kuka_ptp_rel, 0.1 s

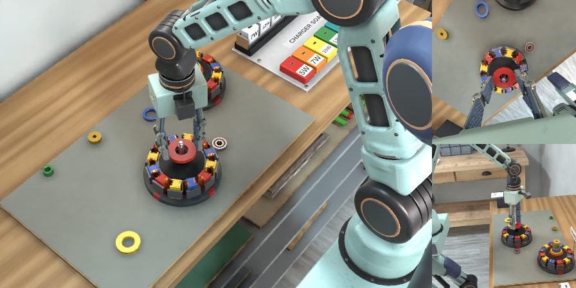R joints 6 20 14 114 -6 47 41, 459 41 113, 0 0 -100, -50 -87 0, 56. Torso joints 306. Base. Camera -117 623 1106, 41 -49 -77, -77 -64 0

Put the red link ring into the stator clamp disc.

PTP_REL {A1 -0.14, A2 0.32, A3 -0.05, A4 -0.09, A5 -0.10, A6 -0.22, A7 0.16}
GRIP(46.8)
